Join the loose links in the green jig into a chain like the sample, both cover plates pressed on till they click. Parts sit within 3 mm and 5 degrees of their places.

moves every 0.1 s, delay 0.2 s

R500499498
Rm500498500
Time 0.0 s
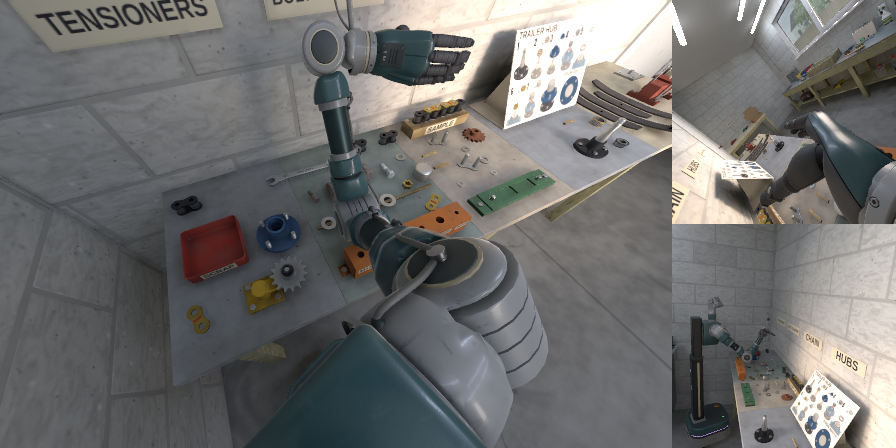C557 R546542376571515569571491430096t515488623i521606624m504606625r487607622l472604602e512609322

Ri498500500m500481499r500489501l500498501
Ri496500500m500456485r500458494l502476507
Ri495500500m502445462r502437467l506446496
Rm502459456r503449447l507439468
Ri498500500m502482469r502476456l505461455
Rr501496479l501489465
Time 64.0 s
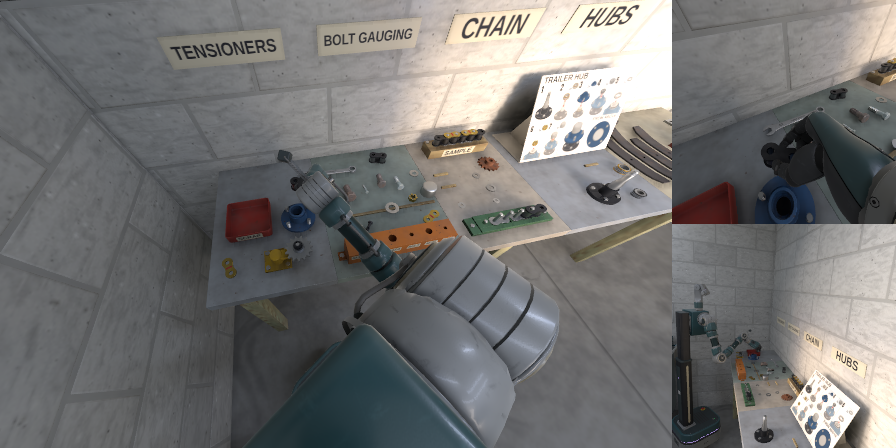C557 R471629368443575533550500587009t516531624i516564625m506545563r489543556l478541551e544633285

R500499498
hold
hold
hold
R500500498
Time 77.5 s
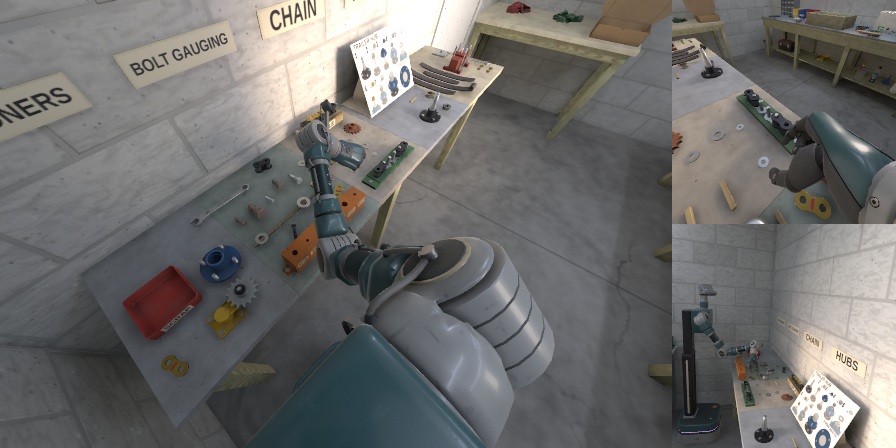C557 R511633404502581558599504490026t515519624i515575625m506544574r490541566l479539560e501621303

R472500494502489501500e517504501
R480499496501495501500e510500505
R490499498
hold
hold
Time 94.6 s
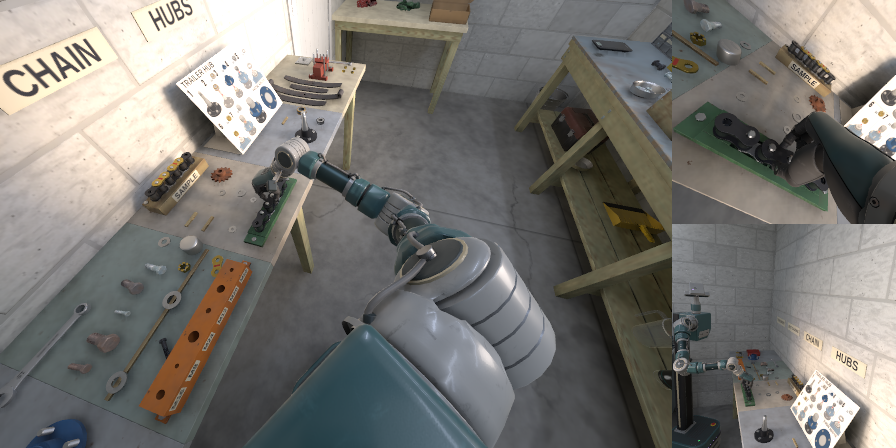C557 R444648368498600497404499527009t515530624i515564626m507545563r490542556l478542551e537610322

Rt500498500i500502500
Rt500494500i500505500m500500502r500499502l500499501
Rt500495500m500499506r500500504l500499502
Rm500498507r500499503l501498505
Rt500499500m500499507r500499506l501499503
Rm500500505l501498505
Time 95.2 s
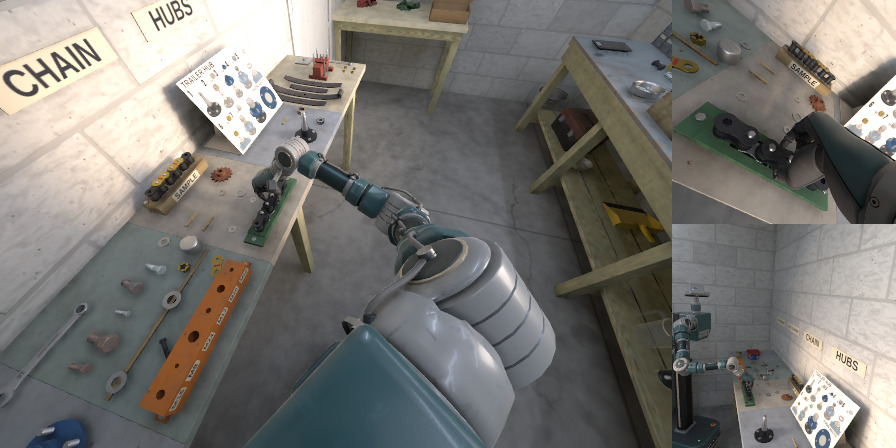C557 R444648368498600497404499527019t515523624i515570626m507544567r490542559l478541552e537610322

Rm500500502r500499505l501499504
Rm500500502r500500502l500499504
Rr500500502l500500502
hold
R500498498
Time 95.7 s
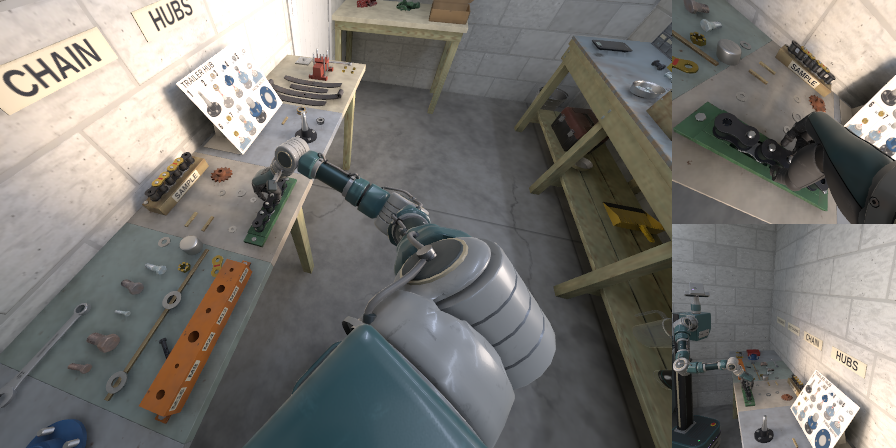C557 R444648368498600497404499527019t515523624i515571626m507543573r490540566l478539559e537610322

R500491498
R500482499
R500472499
R500466499
R500469499
R500477498
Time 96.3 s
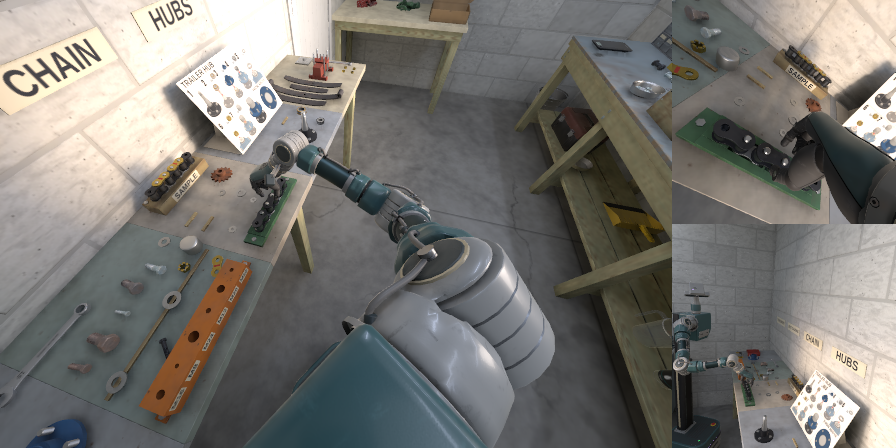C557 R444639368498600497404499527019t515523624i515571626m507543574r490540566l479539559e537607324

R500488498
hold
hold
hold
hold
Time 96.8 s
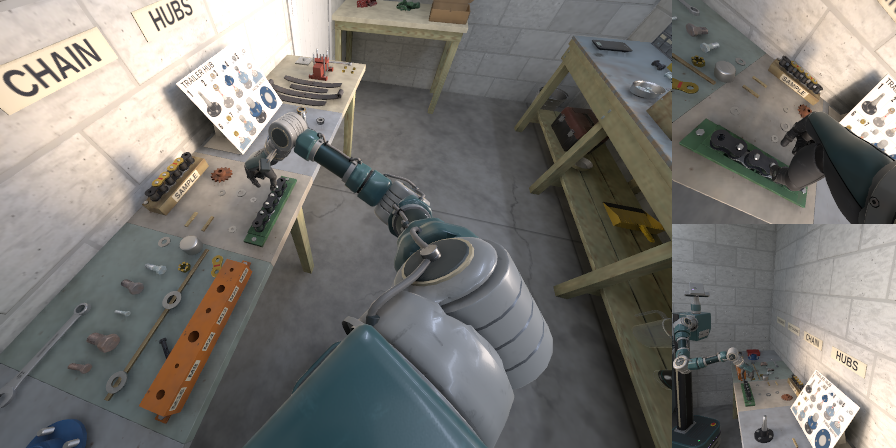C557 R444631368498600497404499527019t515523624i515571626m507543574r490540566l479539559e537605326

Rt500496501i500506501
Rt499485502i499518501
Rt500473500i500527499
Rt500471498i500527497
R500499498t501479497
hold
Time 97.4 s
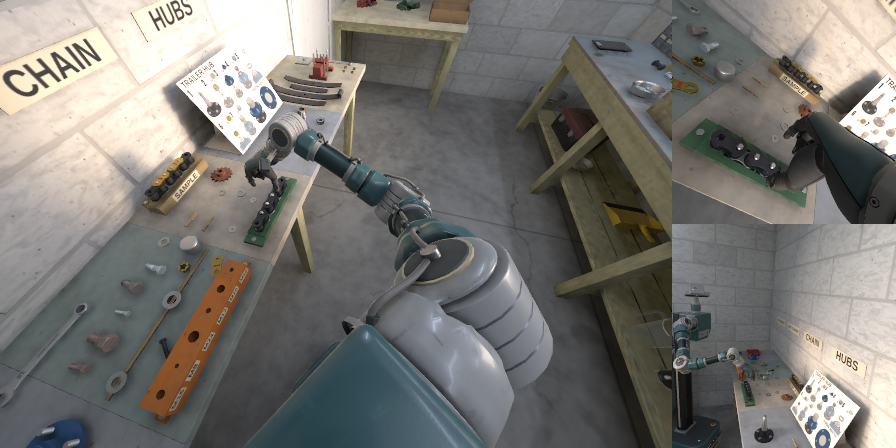C557 R444631368498600497404499527050t515503626i515593626m507543574r490540566l479539559e537605326

Rt500497499
hold
R499498498t499503501i500497501
R498492495502499501500t500508501i500492501
R496486490504499502500t500513501i500489501
R493485483508499506500t500513499i500488499
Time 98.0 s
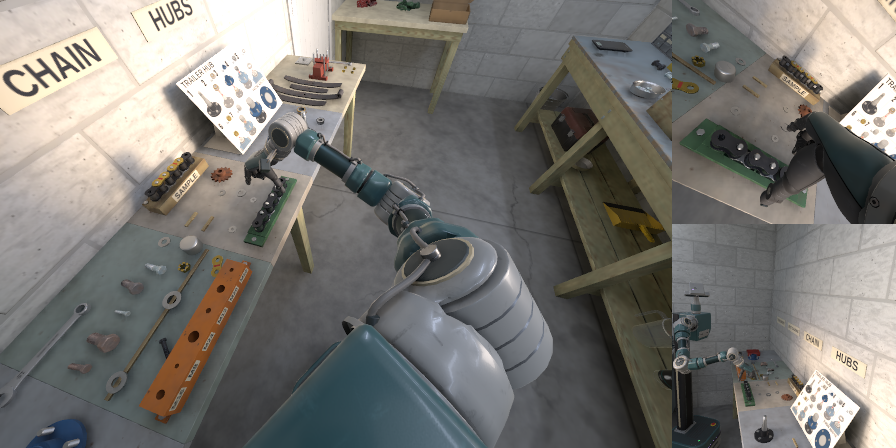C557 R444631368498600497404499527070t515488623i515605624m507543574r490540566l479539559e537605326

R490488477512498510500t500511495i500487491
R489492474516497513500t500511489i501486484
R489495474519496516500t500511484i501489485
R489497474520496517500t501510487i502490491
R489499473519495517500t501508492i501497497
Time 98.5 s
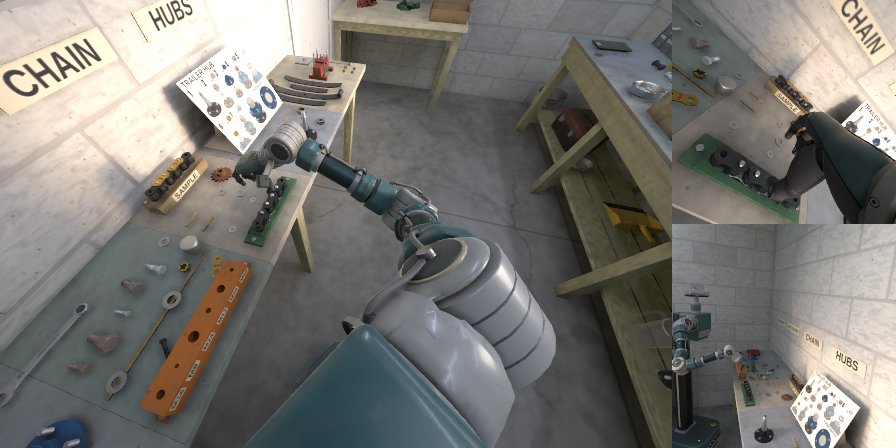C557 R439625360485598514404482522040t515508620i515582617m507543574r490540566l479539559e543608322

R485501468518494517500t500503497i500497499
R482503462515492515500t500505499i500497500
R477506456508491509500t500501499i500497499
R474509455502490502500t501505499i501494498m500500498r500500498l500500498
R473511458495489495500t500501500i500499500m499500501r499500500l501500500
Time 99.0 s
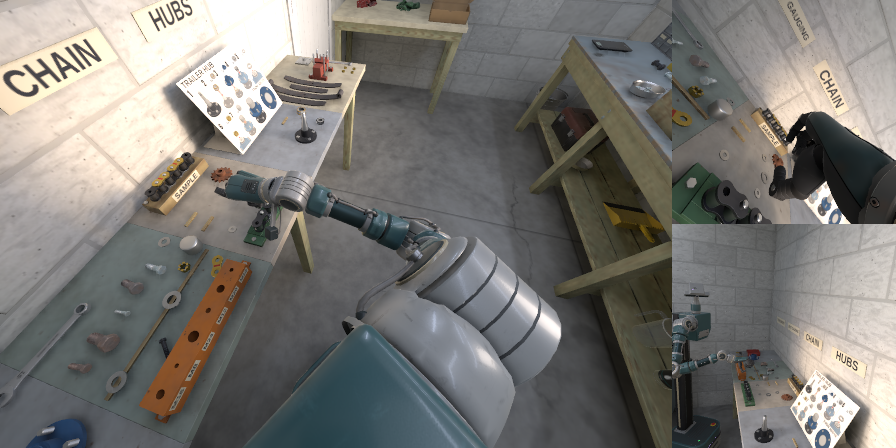C557 R430624345454579540414449500024t516519606i516573608m507543574r490540566l479539559e550620308

R476513463489489489500t500502500i500497500m499500500r500500499l501500500
R480512471486491485500t500499501i500502502m500500502r500500501l500500501
R484512478484492482500t500500501
R487512482483493481500e464490517
R488513485483493480500
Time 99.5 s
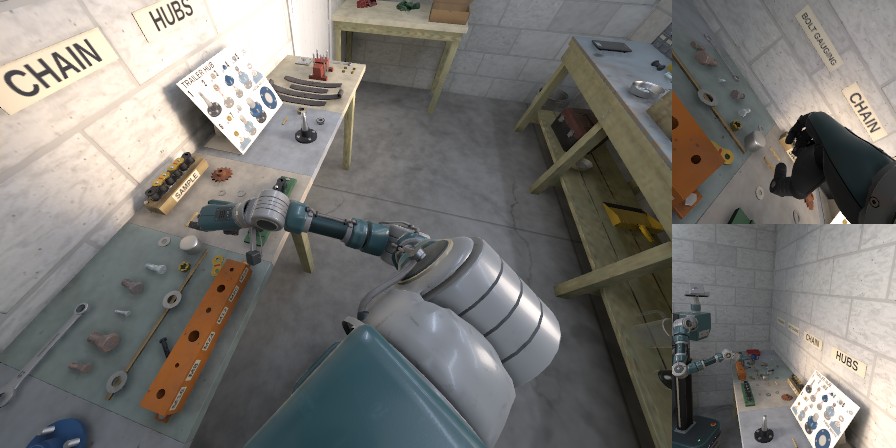C557 R418631325457587523410458490019t516523606i517569607m506543574r490540565l479539559e539621310

R488515486484493481500i499501499
R489519487484494482500
R491526489486495483500
R493529491489496486500
R496527494493498492500
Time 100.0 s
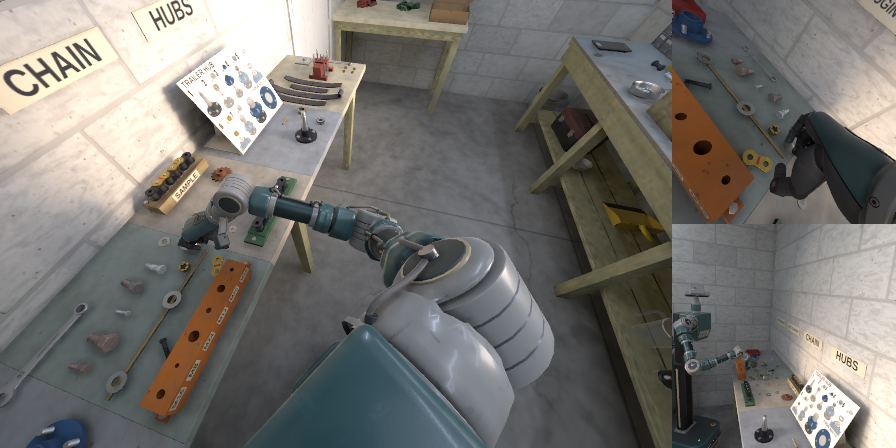C557 R413640316490599491402489486020t516522607i517572608m506543575r490540566l478539559e520616316

R499522497
R501512499
hold
hold
hold
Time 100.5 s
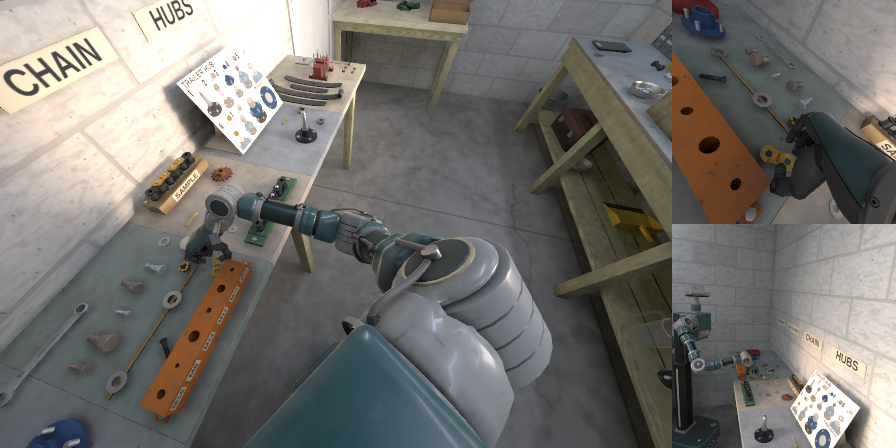C557 R412652313504598479401500483020t516522607i517572607m506543575r490540566l478539559e513616315

R498503498500496500500
R496506498500494500500
R496513499500495500500
R498519499
R500519498
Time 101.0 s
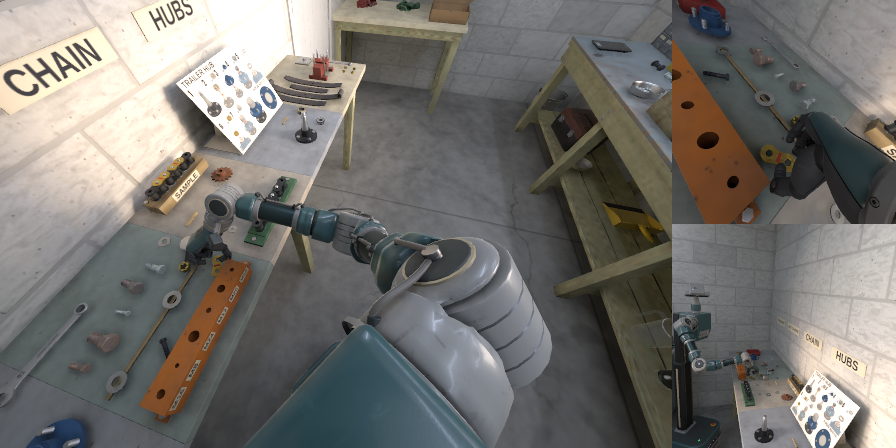C557 R411654314505598480402500478020t516522607i517572607m506543575r490540566l478539559e511616314

R501514499
R501507499
hold
hold
R500500499
